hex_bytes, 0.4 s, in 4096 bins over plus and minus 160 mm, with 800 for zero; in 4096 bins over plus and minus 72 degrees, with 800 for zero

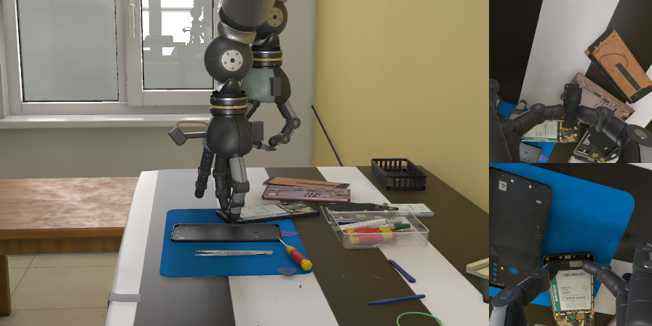R -23 324 1124, 1 100 -1, -37 1 93, 30, tips 0 -25 145, 23 87 141, 0 23 146, -23 77 145. L 39 264 1280, 1 100 0, 93 -1 36, 13, tips 0 16 128, 23 -91 138, 0 -14 131, -23 -91 138. Base. Camera 1051, 0 22 97, 100 0 0

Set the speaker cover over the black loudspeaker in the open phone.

7FE806829800800800E03800800800800800800800800800800800800800800800800800800FFF800800800800800800800800800800800800800800800
